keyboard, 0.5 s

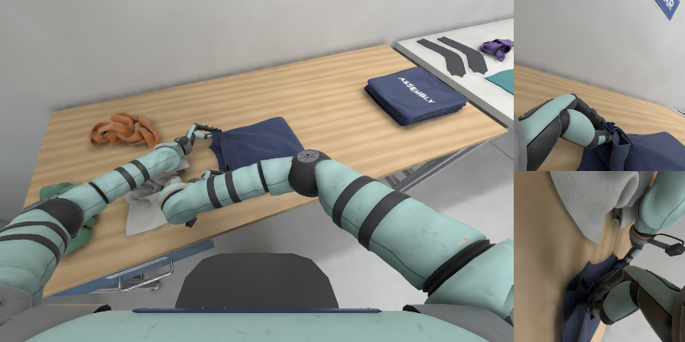R -91 527 283, 74 62 28, -46 16 87, 0, tips 12 26 104, 18 36 103, 3 35 104. L -160 527 494, 88 34 33, 33 5 -94, 0, tips 12 -27 105, 17 -41 105, 3 -40 107. Base. Head 0 53. Camera 1376, 0 85 52, 100 0 0

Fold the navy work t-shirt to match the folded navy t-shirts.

R> z44 thumb -4 -46 13 index 3 47 12 middle -1 36 5 L> z47 thumb -4 54 16 index 2 -48 11 middle -2 -43 5
